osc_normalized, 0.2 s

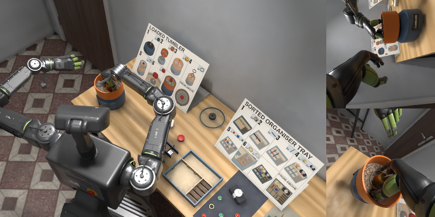R 479 223 117, 0 0 -100, 42 91 0, 51, tips 15 3 124, 15 93 125, 6 44 66, -10 41 59, -22 41 54. L 502 422 177, 85 -1 -53, -13 97 -22, 37, tips 15 -21 125, 24 -73 126, 6 -73 125, -10 -40 66, -21 -39 59. Base. Camera -410 -534 1522, 51 26 -82, 44 -90 -1

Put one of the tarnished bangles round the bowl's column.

[0.000, 0.000, 0.000, 0.000, 0.000, 0.000, -0.13, 0.000, 0.000, 0.000, 0.000, 0.000, 0.000, 0.000, 0.006, 0.021, 0.000, -0.008, 0.010, 0.006, -0.013, 0.021, 0.000, 0.000, 0.000, 0.000, 0.000, 0.000, 0.23, 0.000, 0.000, 0.000, 0.000, 0.000, 0.000, 0.000, 0.000, 0.000, 0.000, 0.000, 0.000, 0.000, 0.000, 0.000, 0.000, 0.000, 0.000]
